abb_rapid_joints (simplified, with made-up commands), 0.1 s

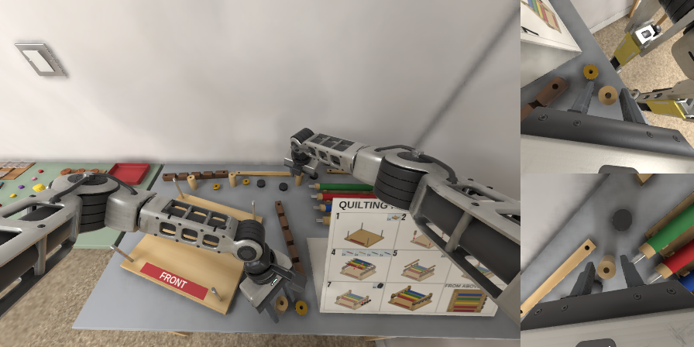R joints 70 9 -91 37 -114 65 66, 622 -157 43, 22 -13 -97, -51 -86 0, 46. L joints 64 18 -109 109 79 -52 -47, 204 -51 42, -36 -35 -87, -69 72 0, 46. Torso joints 466. Base. Head 0 45. Camera 121 0 562, 71 0 -71, 0 -100 0
T_ROB_R: MoveAbsJ [69.8,8.6,-90.7,36.5,-113.6,65.0,65.9], v10, fine, tool0;
T_ROB_R: g_MoveTo 46.2;
T_ROB_L: MoveAbsJ [64.2,17.9,-108.7,108.7,79.1,-52.2,-46.7], v10, fine, tool0;
T_ROB_L: g_MoveTo 46.2;
Set_torso [466.2];
Set_base [0.0,0.0,0.0];
Set_head [-0.1,45.0];

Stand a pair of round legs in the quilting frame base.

T_ROB_R: MoveAbsJ [69.9,8.2,-90.9,36.3,-113.9,65.2,66.0], v20, fine, tool0;
T_ROB_R: g_MoveTo 6.2;
T_ROB_L: g_MoveTo 6.2;
Set_base [-0.1,0.0,0.0];
